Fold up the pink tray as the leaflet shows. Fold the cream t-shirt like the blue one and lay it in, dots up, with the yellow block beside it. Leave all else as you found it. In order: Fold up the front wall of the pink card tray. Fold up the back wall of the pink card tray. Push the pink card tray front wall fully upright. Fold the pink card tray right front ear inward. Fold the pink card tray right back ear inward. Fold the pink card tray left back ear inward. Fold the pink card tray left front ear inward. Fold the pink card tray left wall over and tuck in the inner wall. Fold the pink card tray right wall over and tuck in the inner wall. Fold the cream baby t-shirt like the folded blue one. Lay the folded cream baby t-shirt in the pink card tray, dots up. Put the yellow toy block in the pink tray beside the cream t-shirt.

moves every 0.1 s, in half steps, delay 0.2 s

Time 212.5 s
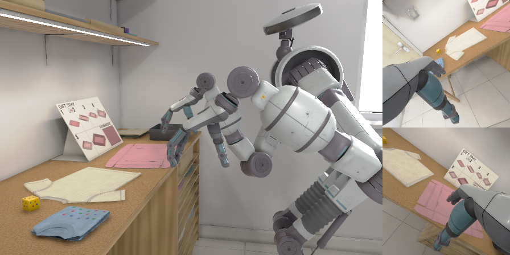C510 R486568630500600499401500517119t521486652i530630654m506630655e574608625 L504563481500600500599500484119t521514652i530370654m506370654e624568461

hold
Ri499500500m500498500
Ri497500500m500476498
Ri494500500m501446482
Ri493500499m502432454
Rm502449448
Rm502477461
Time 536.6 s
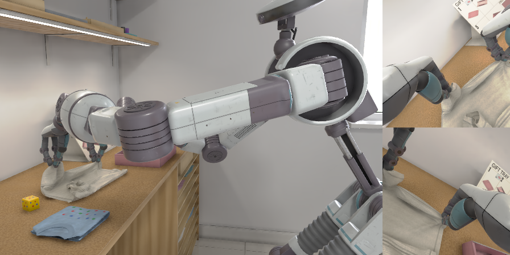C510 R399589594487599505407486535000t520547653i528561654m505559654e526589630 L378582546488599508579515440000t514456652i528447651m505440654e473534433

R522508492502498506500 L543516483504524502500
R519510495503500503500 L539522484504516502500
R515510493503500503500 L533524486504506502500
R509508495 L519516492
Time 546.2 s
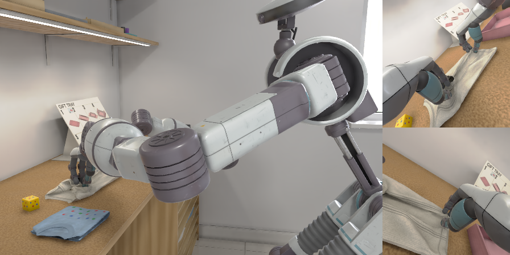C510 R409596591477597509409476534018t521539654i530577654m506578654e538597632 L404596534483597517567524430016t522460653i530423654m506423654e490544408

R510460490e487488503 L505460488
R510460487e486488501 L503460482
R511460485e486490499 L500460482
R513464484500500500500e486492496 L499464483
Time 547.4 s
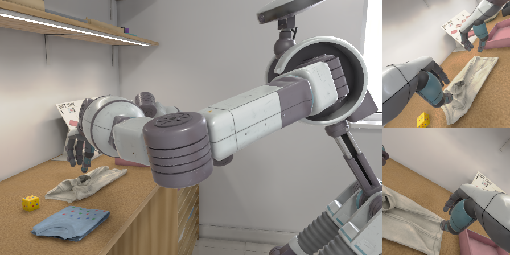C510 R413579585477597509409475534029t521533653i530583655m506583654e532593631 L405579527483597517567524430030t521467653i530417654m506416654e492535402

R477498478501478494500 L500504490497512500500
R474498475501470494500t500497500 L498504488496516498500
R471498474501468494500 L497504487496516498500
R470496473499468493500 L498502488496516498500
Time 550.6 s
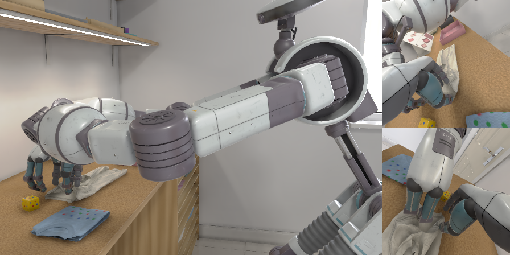C510 R379591521502600505459505409038t522529653i530587655m506587654e488551588 L401593512500600505501505400036t521470653i530414654m506413654e484536413

hold
R500504500 L500506500
R500510500 L500510500
R500518500 L499518498
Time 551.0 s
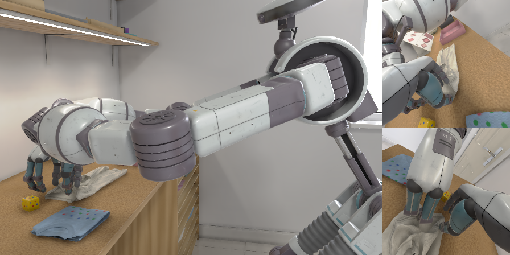C510 R379591521502600505459505409038t522529653i530587655m506587654e488551588 L401593512500600505501505400036t521470653i530414654m506413654e484536413

R500522500e501502504 L496522498
R502524499e499500508 L496526498
R500522500e501500507 L497524500
R500518500e501502502 L500520500
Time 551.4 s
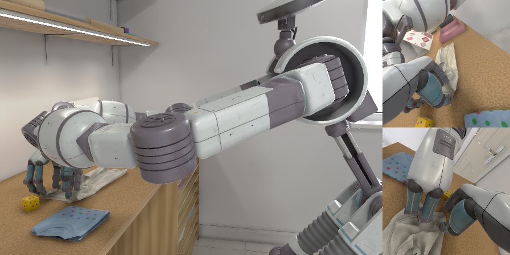C510 R379595521502600505459505409038t522529653i530587655m506587654e488552588 L401597512500600505501505400036t521470653i530414654m506413654e484538414

R500514500e501504502 L500514500
Re501504502
L500504500
hold
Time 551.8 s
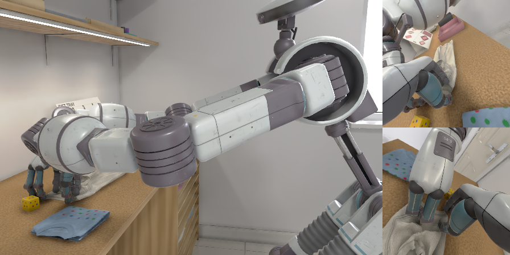C510 R379598521502600505459505409038t521529653i530587655m506587654e488552589 L401600512500600505501505400036t521470653i530414654m506413654e484539414

hold
hold
L499504498
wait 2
L498500501
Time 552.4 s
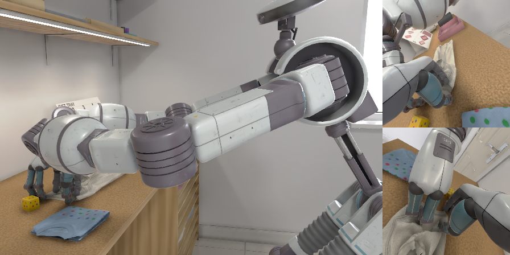C510 R379598521502600505459505409038t521529653i530587654m506587654e488552589 L401601512500600505501505400036t521470653i530414654m506413654e485539414

hold
hold
L500502500
L500504500
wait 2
Rt501503500i500499500m500499500 Lt500498500i500501500m500501500
Rt500506500i500495500m500495500 Lt500495500i500504500m500504500
hold
R500506500t500506500i500495500m500495500 Lt500495500i500505500m500504500
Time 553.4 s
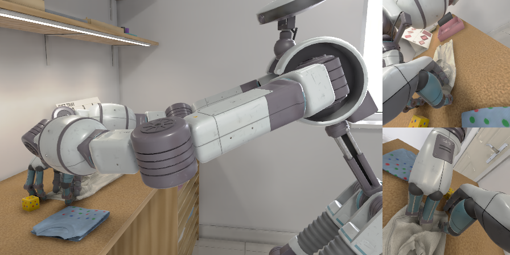C510 R379598521502600505459505409038t521529653i530587654m506587654e488552589 L401601512500600505501505400036t521470653i530414654m506414654e485540414

Rt500501499i500495500m500495500 Lt500496500i500505500m500504500
Ri500495500m500495500 Lt500496500i500505500m500504500
Ri500495500m500495500 Lt500496500i500505500m500504500
Ri500495500m500495500 Lt500496500i500506500m500504500
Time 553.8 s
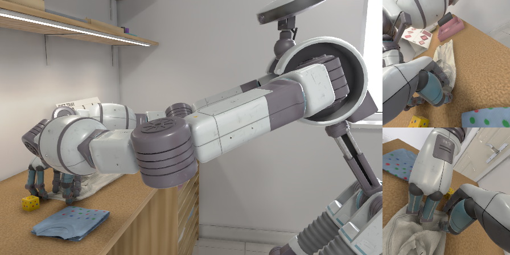C510 R379598521502600505459506409029t521531654i530580655m506580654e488552589 L401601512500600505501505400025t521464653i530418655m506419654e485540414

Rt501500500i500495500m500495500 Lt500496500i500506499m500504500
Ri500495500m500495500 Lt500496500i500507499m500504500
Ri500494500m500495500 Lt500496500i500507499m500504500
Ri500494500m500495500 Lt500496500m500504500
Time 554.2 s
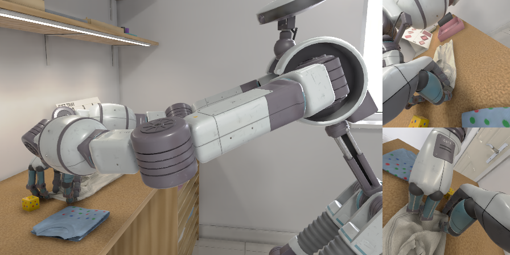C510 R379598521502600505459505409025t521530653i530575655m506575654e488552589 L401601512500600505501505400017t522460653i530422655m506423654e485540414

Ri500494500m500495500 Lt500496500i500506500m500504500
Ri500494499m500495500 Lt500496500i500506500m500504500
Ri500494499m500495500 Lt500496500i500506500m500504500
Ri500494499m500495500 Lt500496500i500508499m500504500
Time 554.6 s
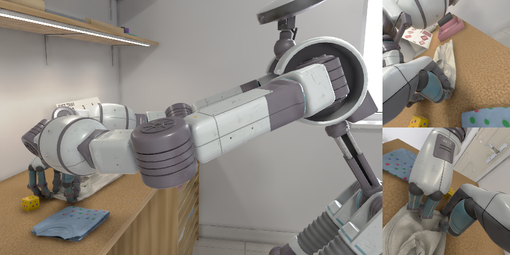C510 R379598521502600505459505409018t521529653i530568655m506568654e488552589 L401601512500600505501505400006t522454653i530427655m506429654e485540414

Rm500495500 Lt499496500i500508499m500504500
Rt501506500i500499500m500499500 Lt499495500i500503499m500505500
Rt501513498i499495498m500498498 Lt500495500m500505500
Rt502520496i499491496m500496497 Lt500495500m500505500
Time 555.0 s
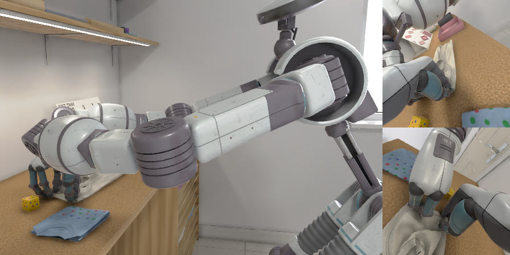C510 R379598521502600505459505409012t521530653i530562654m506562655e488552589 L401601512500600505501505400000t521450653i530433656m506433654e485540414

Rt502521495i499489496m500494497 Lt500497499i499506499m500500499
Lt501490496i499511497m500502498
Rt502515496i500492497 Lt502483493i499516495m500505497
Ri500491496m501497499 Lt502482493i499516494
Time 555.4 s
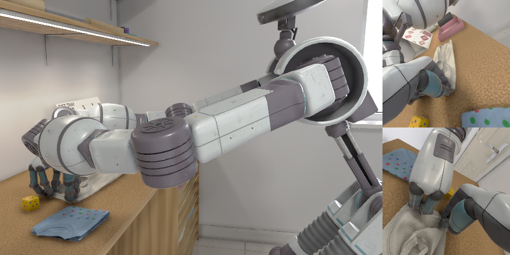C510 R379598521502600505459505409000t521539652i529559653m506558652e488552589 L401601512500600505501505400000t521447654i530432656m506436654e485540414

Rt502516496m501497500
Ri499490496
hold
Rt502516496
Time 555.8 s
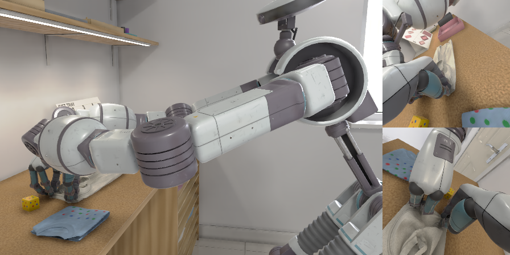C510 R379598521502600505459505409000t521540652i530558653m506557652e488552589 L401601512500600505501505400000t520446653i530434656m505438654e485540414

Rt502517495
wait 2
R501490504497500500500t502522494i499488495m500496498 L500490503t503478491i499518493m501506497
R502476509t502523493i499487494 L501476507499502498500t504477491i499518492
R502466512 L502466512497504500500i499518492
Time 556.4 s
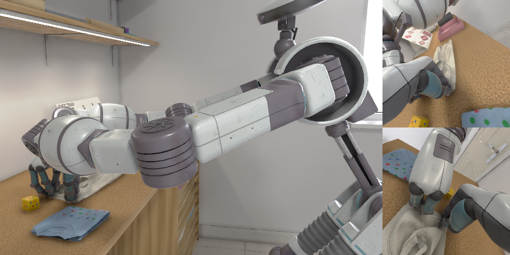C510 R379598521502600505459505409000t521540653i530558653m507557653e488552589 L401601512500600505501505400000t520446653i530434656m505438654e485540414

R505466512498500501500t503522493 L504464515498504501500
R507464515497500503500 L507464515500504500500
R507468515 L506468513500504500500e494480502
R503480510 L503480510e494482502
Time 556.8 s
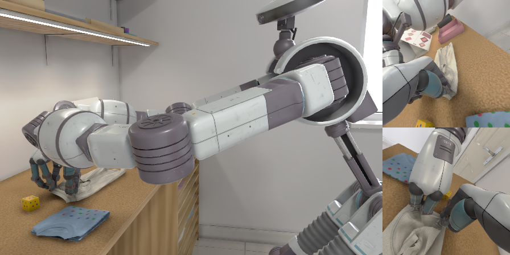C510 R380592523502600504459504409000t521543653i532558653m506557653e488551592 L401595514500600504499504400000t520446653i528434655m506438654e483537415

Lt502503500i502502499m500498501e498494501
Li502501499m500497501
R499500498 Lt501503500i502501500
Lt501498499i501503499m500499500
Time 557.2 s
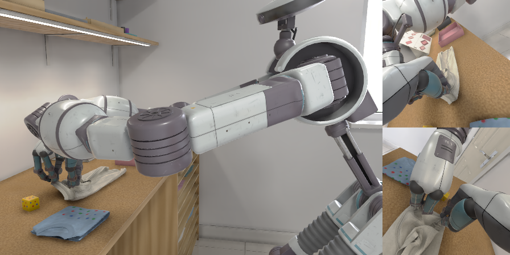C510 R381588525501600503458503409000t522543653i533558654m506557653e489551595 L402590516500600504497504400000t520447653i529434655m506437654e482535415

Lm500501500
Li500503499
hold
R500500500
hold
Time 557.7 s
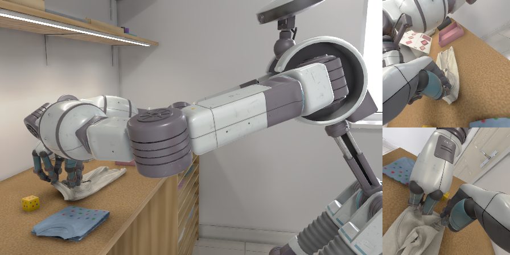C510 R381588525501600503458503409000t522543653i533558654m506557653e489551595 L402590516500600504497504400000t520448653i531434655m506436655e482535415

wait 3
Lt501498499
hold
Lm500501499
Lt501497499
R499502498 L502500499500496500500t501502500i500498500m500496500
R499506496 L502500499500492500500t501514501i500487501m500486502
R498512494 L503502497503488500500t501523501i501477500m500482500
R498518491502500499500 L505502496503486500500t500523500i499480500m500479500
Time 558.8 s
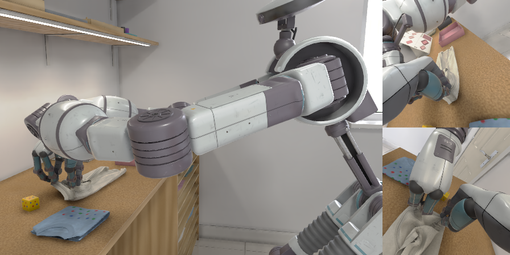C510 R381588525501600503458503409000t522543653i533558654m506557653e489551595 L402590516500600504499504400000t520450652i531434655m506435654e483535415

R498520491 L503502495503484500500t500515500i499486499m500485499
R497520490 L503500495503482500500t500506500
R496520493502500499500 L505502493503482500500
R496520493 L507502496503482500500
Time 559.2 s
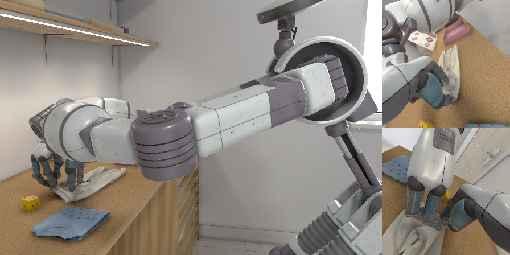C510 R380591523502600503458504409000t522543653i533558654m506557653e489552593 L403591515499600506510506401041t521473653i530412655m506412654e485535411

R498516494503500500500 L505504496503482500500
R499512493 L505502496503482500500
R499506496 L503502495503484500500
L503502495503484500500
